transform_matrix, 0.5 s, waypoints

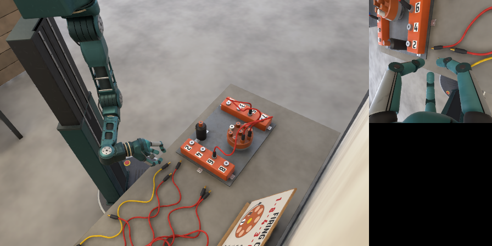R 282 -210 131, 58 26 -77, -71 -31 -64, 30, tips 0 -23 153, 20 12 153, -20 12 152. Base. Camera 468 -910 1180, -5 64 -77, 100 -1 -8
matrix: 0.398 -0.707 0.584 0.282 -0.917 -0.306 0.255 -0.210 -0.002 -0.638 -0.770 0.131; gripper: 0.030; thumb: 0.000 -0.023 0.153; index: 0.020 0.012 0.153; middle: -0.020 0.012 0.152
base: 0.000 0.000 0.000

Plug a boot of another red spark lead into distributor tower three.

matrix: 0.398 -0.706 0.586 0.280 -0.917 -0.306 0.255 -0.211 -0.001 -0.639 -0.769 0.105; gripper: 0.029; middle: -0.020 0.011 0.152
